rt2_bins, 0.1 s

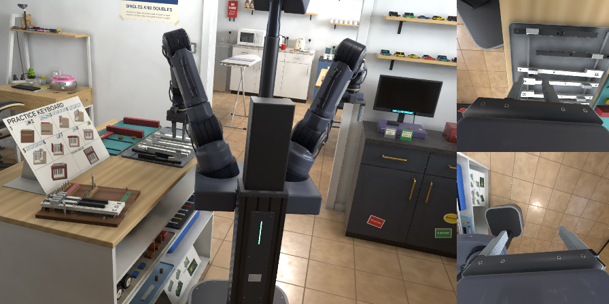R 287 -427 1108, 0 0 -100, 0 -100 0, 110. L 357 316 956, 0 0 -100, 36 93 0, 38. Base. Camera -1364 231 1544, 93 -8 -35, -6 -100 8

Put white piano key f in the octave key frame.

0 128 128 128 128 128 128 0 127 128 121 128 128 128 166 128 128 128
